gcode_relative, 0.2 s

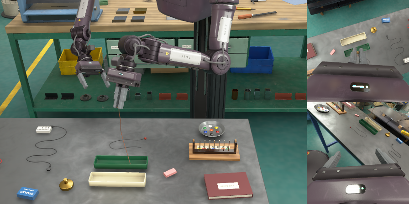R 475 -141 135, 19 85 -50, 94 0 34, 110. L 607 220 258, 48 21 -85, 38 -93 -1, 8. Camera 1198 1127 959, -53 -65 -54, -75 66 -4

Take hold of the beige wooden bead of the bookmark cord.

T1 G91 G1 X0.4 Y-0.2 Z-0.2
T2 G91 G1 X21.3 Y-3.4 Z-18.1 A-0.2 B0.5 C0.4 S0.0
